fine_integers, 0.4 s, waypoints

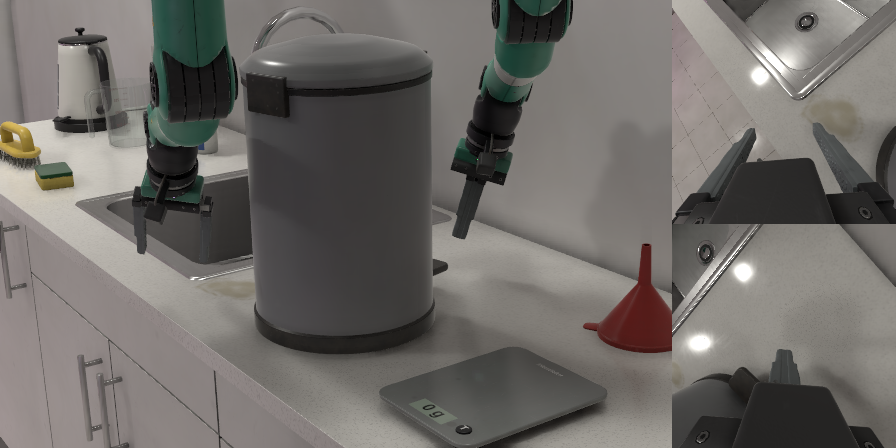R 410 -109 977, 18 25 -95, -13 -95 -28, 0. L 310 312 984, 45 16 -88, 4 -99 -16, 80. Base. Camera -1215 -57 1510, 95 8 -31, 7 -100 -3
40966,-10945,97718,-28512,2199,-2386,0,30993,31222,98417,-28909,5,-6952,8000,0,0,0

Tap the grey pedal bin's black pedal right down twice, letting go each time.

40930,-10853,97715,-28493,2199,-2390,37,30950,31256,98409,-28897,0,-6929,8000,515,-699,301
